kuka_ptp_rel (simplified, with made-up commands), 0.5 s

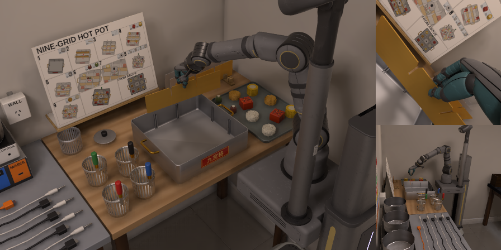R joints -46 9 -24 106 -30 32 42, 519 147 203, 9 -9 -99, 100 1 9, 0, tips 13 34 105, 19 45 105, 4 43 106. Torso joints 519. Base. Camera -623 900 1109, 65 -44 -62, -58 -81 -3

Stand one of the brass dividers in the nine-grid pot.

PTP_REL {A1 -3.47, A2 0.78, A3 1.40, A4 0.92, A5 -4.48, A6 1.76, A7 7.67}
SET_thumb({thumb_x -1.9, thumb_y -0.6, thumb_z 0.2})
